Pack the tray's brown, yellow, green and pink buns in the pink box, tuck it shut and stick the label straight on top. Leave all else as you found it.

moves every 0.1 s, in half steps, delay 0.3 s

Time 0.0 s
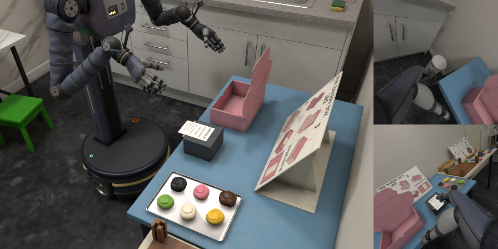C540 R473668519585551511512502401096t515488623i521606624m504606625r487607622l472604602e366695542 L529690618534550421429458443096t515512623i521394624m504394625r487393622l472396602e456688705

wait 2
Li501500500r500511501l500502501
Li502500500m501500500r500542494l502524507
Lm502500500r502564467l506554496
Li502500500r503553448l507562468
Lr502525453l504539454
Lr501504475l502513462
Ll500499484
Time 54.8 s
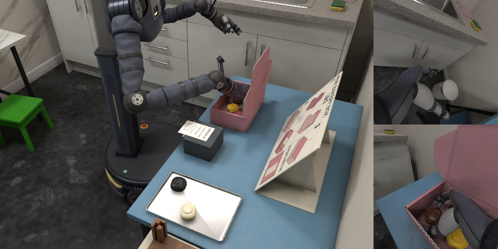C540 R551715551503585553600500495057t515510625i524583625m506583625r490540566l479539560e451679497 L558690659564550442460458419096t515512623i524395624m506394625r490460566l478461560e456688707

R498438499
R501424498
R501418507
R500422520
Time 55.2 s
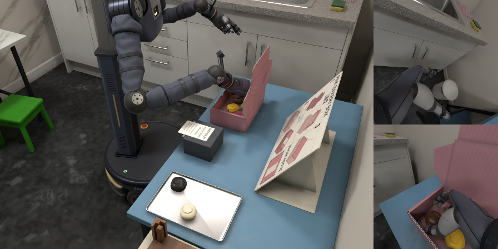C540 R551707551503585553600500495057t515510625i524583625m506583625r490540566l479539560e452678495 L558690659564550442460458419096t515512623i524395624m506394625r490460566l478461560e456688707

R503432538
R507440558
R511450566
R511460564
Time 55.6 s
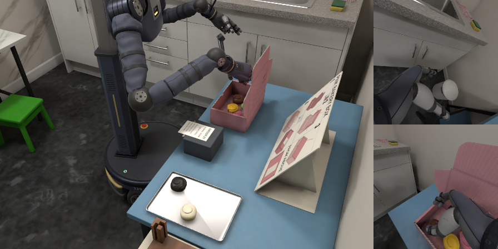C540 R551690554503585553600499495057t515510625i524583625m506583625r490540566l479539560e456674493 L558690659564550442460458419096t515512623i524395624m506394625r490460566l478461560e456688707

R511470550
R508480532
R505488518
hold
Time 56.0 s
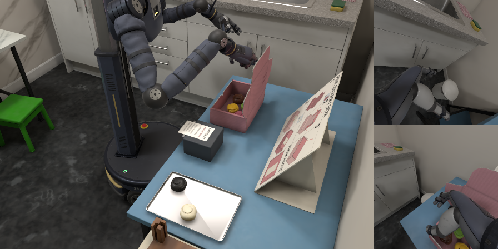C540 R554680567503585553600500495057t515510625i524583625m506583625r490540566l479539560e468676499 L558690659564550442460458419096t515512623i524395624m506394625r490460566l478461560e456688707

hold
hold
B499500497
B497500487
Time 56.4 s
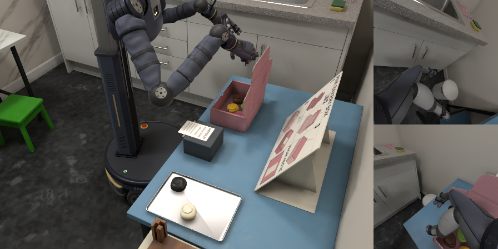C540 R555678570503585553600500495057t515510625i524583625m506583625r490540566l479539560e473676502 L558690659564550442460458419096t515512623i524395624m506394625r490460566l478461560e456688707

B494500472
L499498497 B491500458
R497498497 B489501446
R497498497 B487501436
